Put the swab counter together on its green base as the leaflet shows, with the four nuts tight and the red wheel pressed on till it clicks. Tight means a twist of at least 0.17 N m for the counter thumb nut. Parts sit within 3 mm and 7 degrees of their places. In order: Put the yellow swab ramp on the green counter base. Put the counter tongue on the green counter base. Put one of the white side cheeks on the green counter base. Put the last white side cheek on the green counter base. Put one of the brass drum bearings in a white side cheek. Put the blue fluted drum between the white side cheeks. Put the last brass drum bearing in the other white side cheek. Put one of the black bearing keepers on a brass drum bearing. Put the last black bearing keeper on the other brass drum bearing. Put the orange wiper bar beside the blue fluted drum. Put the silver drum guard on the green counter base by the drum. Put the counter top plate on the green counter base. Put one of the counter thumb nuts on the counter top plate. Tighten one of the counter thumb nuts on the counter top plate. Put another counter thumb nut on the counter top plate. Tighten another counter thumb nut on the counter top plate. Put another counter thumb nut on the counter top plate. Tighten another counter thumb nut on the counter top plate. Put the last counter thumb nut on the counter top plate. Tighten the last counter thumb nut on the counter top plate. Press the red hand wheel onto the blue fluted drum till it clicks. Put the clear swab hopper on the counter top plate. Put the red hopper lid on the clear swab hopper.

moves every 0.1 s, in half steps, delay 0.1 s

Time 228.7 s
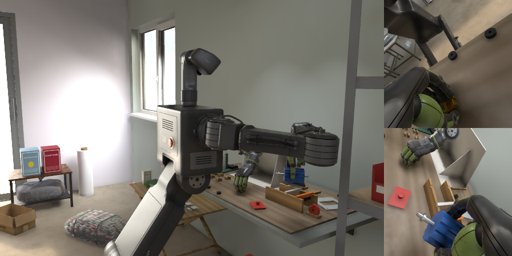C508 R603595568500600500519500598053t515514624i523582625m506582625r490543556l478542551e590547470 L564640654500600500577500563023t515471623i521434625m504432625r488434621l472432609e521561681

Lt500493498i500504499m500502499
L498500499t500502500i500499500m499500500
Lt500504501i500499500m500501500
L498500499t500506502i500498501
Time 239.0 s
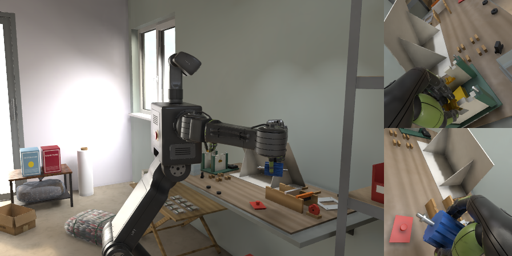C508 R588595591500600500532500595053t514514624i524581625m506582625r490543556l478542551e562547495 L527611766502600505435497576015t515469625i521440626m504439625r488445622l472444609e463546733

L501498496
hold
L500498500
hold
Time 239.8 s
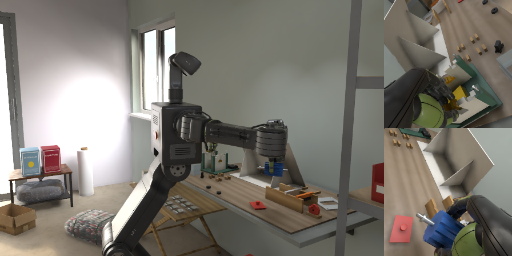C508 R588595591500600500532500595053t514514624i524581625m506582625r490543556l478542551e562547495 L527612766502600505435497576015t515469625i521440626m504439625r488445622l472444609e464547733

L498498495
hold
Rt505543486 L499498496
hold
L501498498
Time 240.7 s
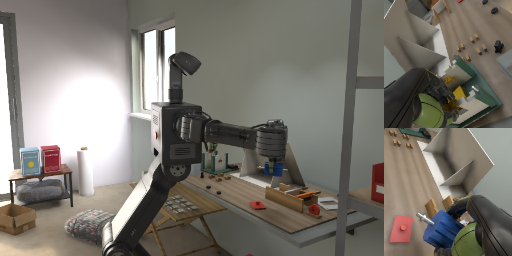C508 R588595591500600500532500595053t515514624i524581625m506582625r490543556l478542551e562547495 L527612766502600505435497576014t515469625i521440626m504439625r488445622l472444609e464547733

L497498497
hold
hold
hold
L499492497
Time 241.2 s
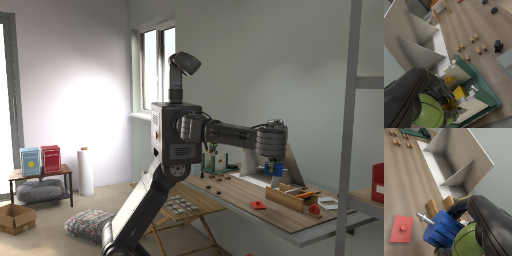C508 R588595591500600500532500595053t515514624i524581625m506582625r490543556l478542551e562547495 L527612766502600505435497576014t515469625i521440626m504439625r488445622l472444609e463547733

L499486497
L499486497
hold
hold
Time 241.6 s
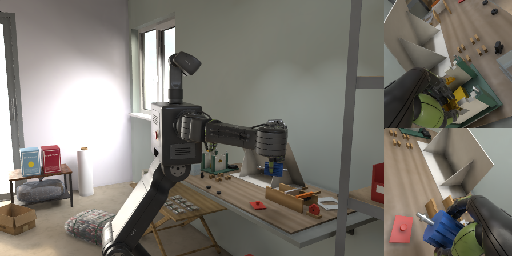C508 R588595591500600500532500595053t515514624i524581625m506582625r490543556l478542551e562547495 L527611766502600505435497576015t515469625i521440626m504439625r488445622l472444609e463546733

hold
L501498498506498502500
L501502496512498507500
L500502494512498507500
L500500494508500503500
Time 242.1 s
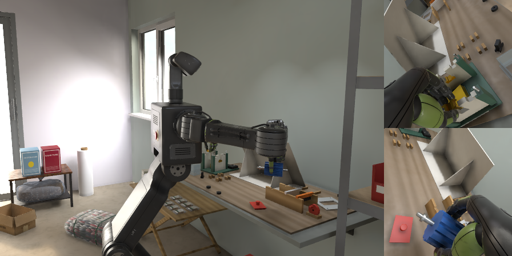C508 R588595591500600500532500595053t515514624i524581625m506582625r490543556l478542551e562547495 L527611766499600510434492575015t515469625i521440626m504439625r488445622l472444609e462546733

L499500497
L499500497
hold
L501498498
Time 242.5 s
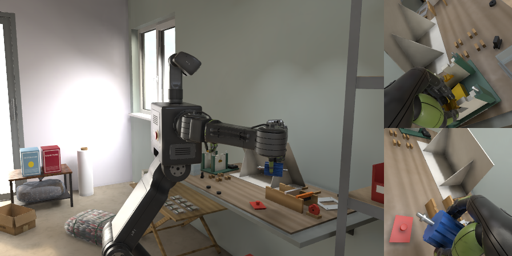C508 R588595591500600500532500595053t515514624i524581625m506582625r490543556l478542551e562547495 L527612766498599513434489575015t515469625i521440626m504439625r488445622l472444609e461546732

hold
L498498499
hold
L496498499
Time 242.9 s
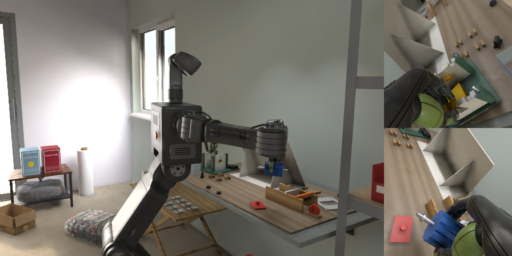C508 R588595591500600500532500595053t515514624i524581625m506582625r490543556l478542551e562547495 L528612766498599513434489575015t515469625i521440626m504439625r488445622l472444609e461546732

hold
L495498496
hold
L498498495
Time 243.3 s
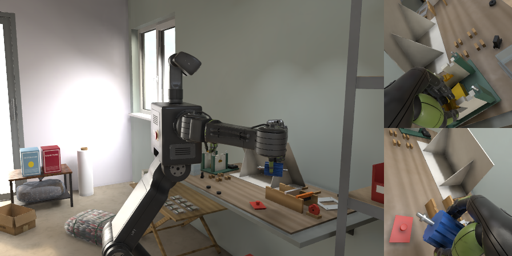C508 R588595591500600500532500595053t515514624i524581625m506582625r490543556l478542551e562547495 L527612766498599513434489575015t515469625i521440626m504439625r488445622l472444609e461546732

L501498496
hold
L501498498
L500498500
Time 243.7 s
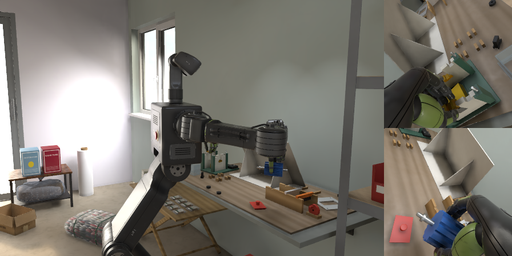C508 R588595591500600500532500595053t515514624i524581625m506582625r490543556l478542551e562547495 L527613766498599513434489575015t515469625i521440626m504439625r488445622l472444609e461546732

hold
hold
hold
L497498497
hold
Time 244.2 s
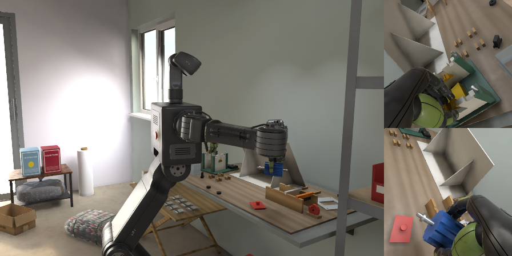C508 R588595591500600500532500595053t515514624i524581625m506582625r490543556l478542551e562547495 L528613766498599513434489575015t515469625i521440626m504439625r488445622l472444609e462546732

hold
hold
L498504499
L500514500
L501530498498500499500
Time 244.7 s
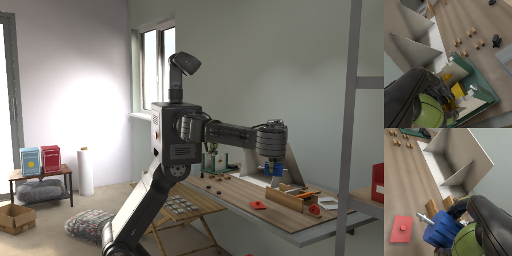C508 R588595591500600500532500595053t515514624i524581625m506582625r490543556l478542551e562547495 L527614766498599513434489575015t515469625i521440626m504439625r488445622l472444609e461546732

L499542497t500497499m500499500
L498540499
L498532499
Rt505543486 L498516499
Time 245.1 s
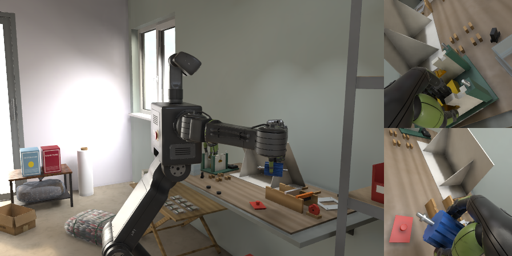C508 R588595591500600500532500595053t515514624i524581625m506582625r490543556l478542551e562547495 L527622766498599512435490575015t515469625i521440626m504439625r488444622l472444609e464548733

L499504497
hold
hold
Lt500498500i500501500m500501500
Lt500499500r500501500
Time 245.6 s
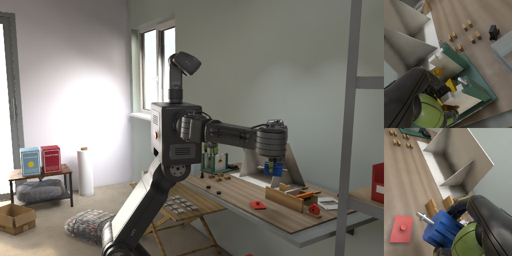C508 R588595591500600500532500595053t516514624i524582625m506581625r490543556l478542551e562547495 L527624766498599512434490575015t515469625i521440626m504438625r488444622l472444609e465549733

Lt500501500i500499500m500499500r500499500l500499500
Lt500503500i500497500m500496500r500496500l500496500
Lt500505500i500494500m500494500r500495500l500494500
Li500493500r500490500l500488500
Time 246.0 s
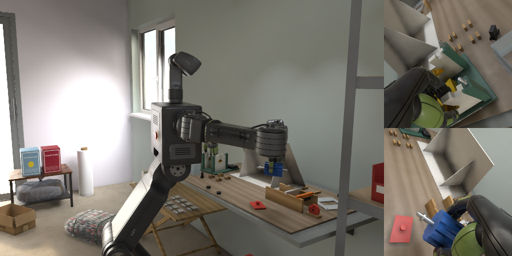C508 R588595591500600500532500595053t516514624i524582625m506581625r490543556l478542551e562547495 L527624766498599512435490575017t515470625i521439626m504438625r487443622l472443609e465549733

Lt500502500i500496500l500492500
Ll500493500
hold
Li500500499
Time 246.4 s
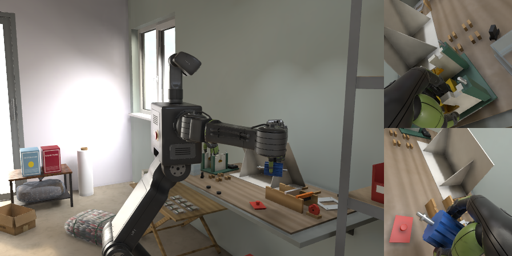C508 R588595591500600500532500595053t516514624i524582625m506581625r490543556l478542551e562547495 L527624766498599512435490575026t515474625i521433626m504433626r487433622l472432609e465549733

L499494497
L496482499
L496466499
L499446497
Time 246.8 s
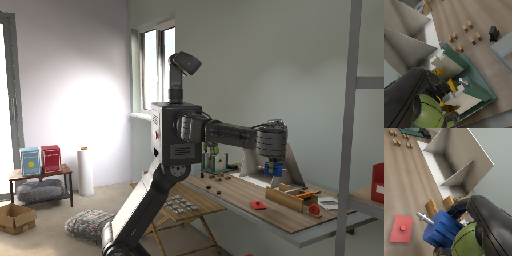C508 R588595591500600500532500595053t516514624i524582625m506581625r490543556l478542551e562547495 L527622766498599512435490575026t515474625i521433625m504433626r487433622l472430609e464548733

L499432497
L497438497
L497454497
L499474497
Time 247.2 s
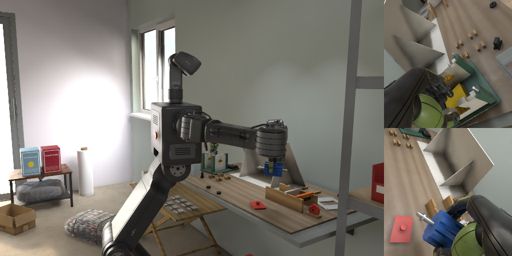C508 R588595591500600500532500595053t516514624i524582625m506581625r490543556l478542551e562547495 L527610766499599512434490575026t515474625i521433625m504433626r487433622l472430609e461546732

L498490499500502500500
hold
L499498497
Lt500493500i500504501m500506500r500506500l500505500
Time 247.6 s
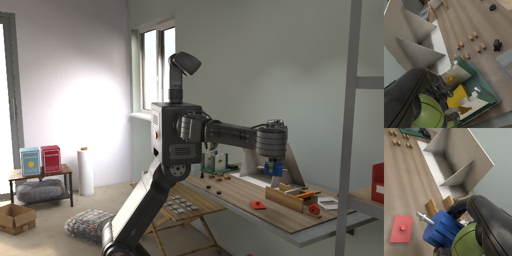C508 R588595591500600500532500595053t516514624i524582625m506581625r490543556l478542551e562547495 L527608766499599512435490575026t515474625i521433625m504433626r487433622l472430609e461546732

Rt503543486i499478496 L497502501490500498500i500504501
L497510503480498497500i500505500m500506500r500506500l500505500
L497516503482498498500t500494499i500508499m500506499r500506499l500505500
L497518501490500498500t500494500i500507500m500506500r500506500l500505500
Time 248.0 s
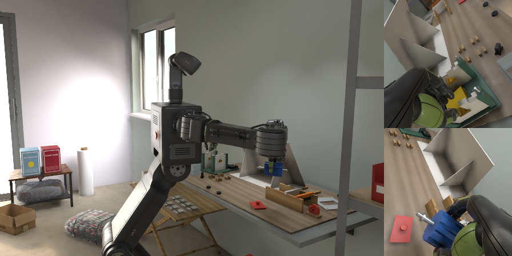C508 R588595591500600500532500595053t515514624i524581625m507581625r490543556l478542551e562547495 L527610766500600503434498575014t515467625i521437626m504439626r487439622l472436609e464547733

L498518499i500506500m500505500r500506500l500505500
L499520497t500496500i500506500m500505500r500505500l501505500
L499522497t500494500i500501500m500505500r500505500l501505500
L496526501t500496499i500502499m500502500r500505500l500506500
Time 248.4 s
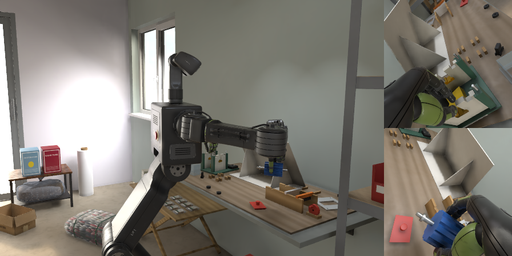C508 R588595591500600500532500595053t515514624i524581625m507582625r490543556l478542551e562547495 L527614766501600500435501576002t515461625i521444626m504446625r487446622l472442609e467549733

L494530504t501496498i500504498m500500499r500500501l500506500
L494526504t501494497i500505498m500500499r501503499
L492514504t501494497i500505498r501505498
L492504504t501493498i500506498m500502499r501504498e504494501
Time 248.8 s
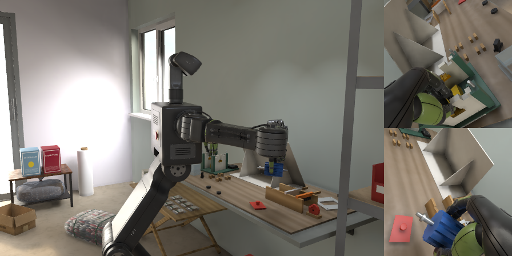C508 R588595591500600500532500595053t515514624i524581625m507582625r490543556l478542551e562547495 L528618766500600500435500576000t515456623i521446625m504446625r487446623l473448609e469550733

Lt501493498i499507498m500503499
hold
hold
L492502504
L492506505t502495498
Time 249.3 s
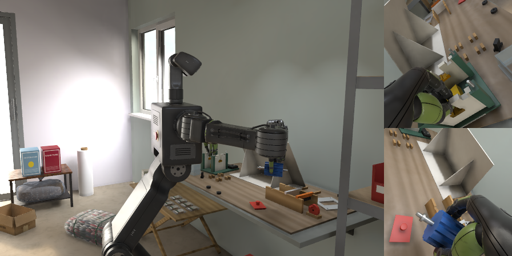C508 R588595591500600500532500595053t515514624i524581625m507582625r490543556l478542551e562547495 L528619766500600500435500576000t514453622i521446626m504446625r488446622l473449609e469549733

L490510505t502495498
L489512507r500503499
L489512507
L488514509
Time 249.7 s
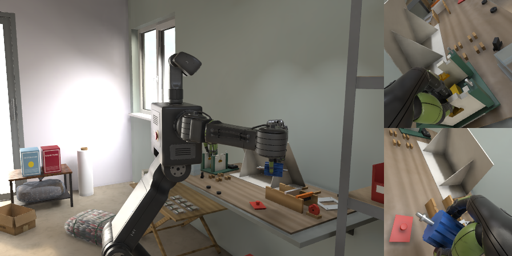C508 R588595591500600500532500595053t515514624i524581625m507582625r490543556l478542551e562547495 L527620766501600500435501576000t514453622i521445626m504446625r487446622l473449609e470550733

L488516509501496503500
L497498501500500500500
L497498501
hold
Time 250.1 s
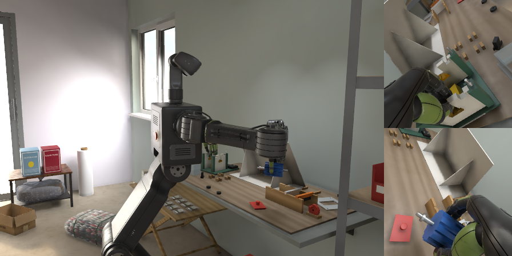C508 R588595591500600500532500595053t515514624i524581625m507582625r490543556l478542551e562547495 L528620766502600500436501577000t514453622i521446626m504446625r487446623l473449609e469550733

hold
hold
hold
L495486502
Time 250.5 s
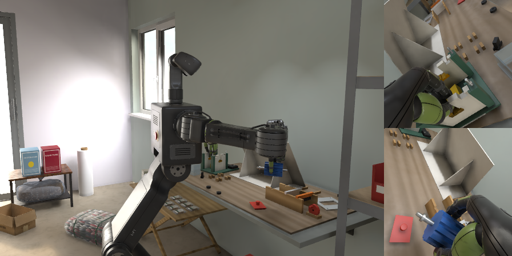C508 R588595591500600500532500595053t515514624i524581625m507582625r490543556l478542551e562547495 L528620766502600500436501576000t514453622i521446626m504446625r487446622l473449609e470550733

L495470502t502502500i500502499m500498500r500498499l499497500
L495456502t501513502i500492500m500491500r500494499l498488501
L496450501t501521502i500484501m500485501r500483501l497482501
L496456499t501519502i500485500m500487500r500487500l500487500
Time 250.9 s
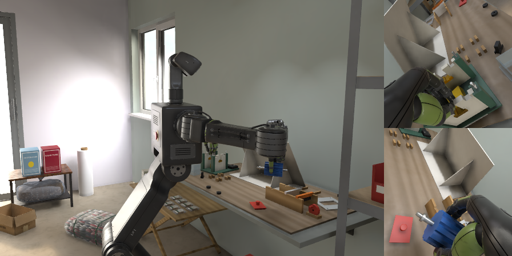C508 R588595591500600500532500595053t515514624i524581625m507582625r490543556l478542551e562547495 L527614766501600500435501576003t515460623i521442626m504441625r487442622l472442610e468549733

L497468497i500491500r500491499
L499482497t500505500i500498499l501495499
hold
hold
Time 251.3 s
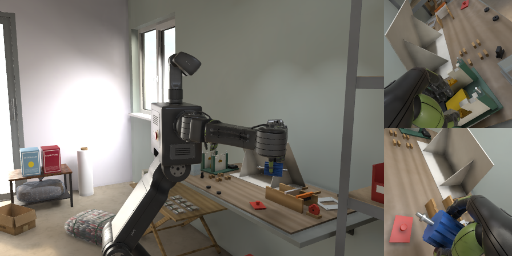C508 R588595591500600500532500595053t515514624i524581625m507582625r490543556l478542551e562547495 L527609766501600500435501576030t515475624i521430626m504430625r487430621l472430609e466547733

Lm500501500l500499500
L498496493500498500500
L501486479500490500500
L503474463501478503500
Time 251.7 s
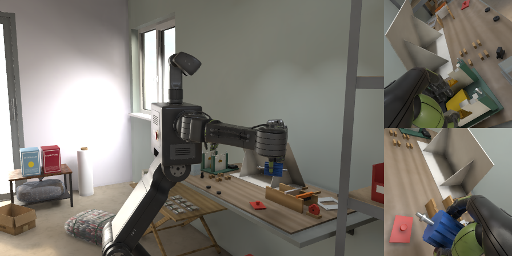C508 R588595591500600500532500595053t515514624i524581625m507582625r490543556l478542551e562547495 L527609766501600499434501575030t515476624i521430625m504431625r487430621l472428609e466547733

L503460439501462503500
L504450423500450500500
L505444410498444499500
L507442405497440501500
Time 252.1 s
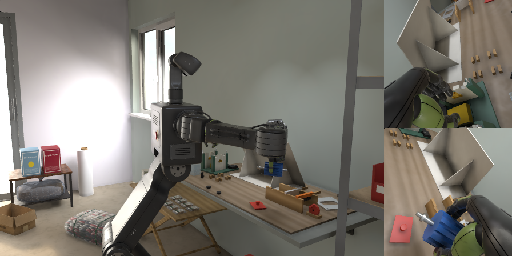C508 R588595591500600500532500595053t515514624i524581625m507582625r490543556l478542551e562547495 L529600753501600501415500552030t515476624i521430625m504431625r487430621l472428609e450543730

L510442402499438502500e432488469
L509442403499440502500e450488473
Rt505543486 L509442405497440501500e464490481
L508444407497440501500e486490491
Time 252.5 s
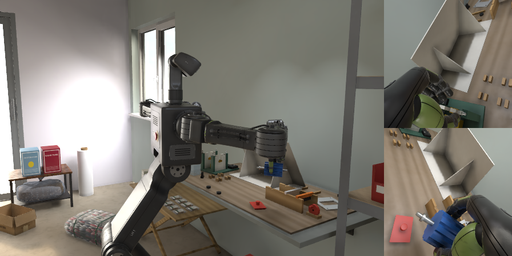C508 R588595591500600500532500595053t515514624i524581625m507582625r490543556l478542551e562548495 L531588733500600501401500511030t515476624i521430625m504431625r487430621l472428609e435540724

L508444407499440502500e505498504
L509446405499438502500
L509444410500440500500
L508448418500444500500
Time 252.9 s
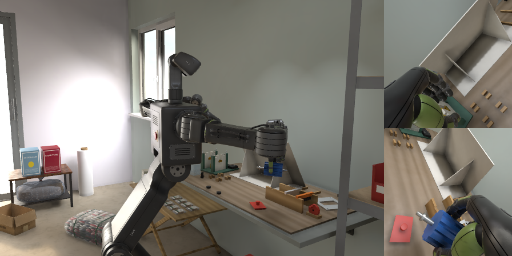C508 R588595591500600500532500595053t516514624i524581625m507581625r490543556l478542551e562547495 L533576713500600501405500467030t515476624i521430625m504431625r487430621l472428609e436540724

L505460438500456500500
L504472459499470502500
L502484477499484502500
hold
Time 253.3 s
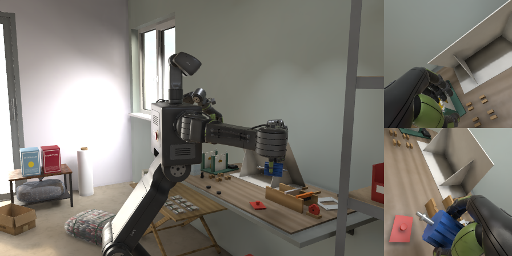C508 R588595591500600500532500595053t516514624i524581625m507581625r490543556l478542551e562547495 L535568701500600501418501442030t515476624i521430625m504431625r487430621l472428609e455542731

hold
hold
hold
hold
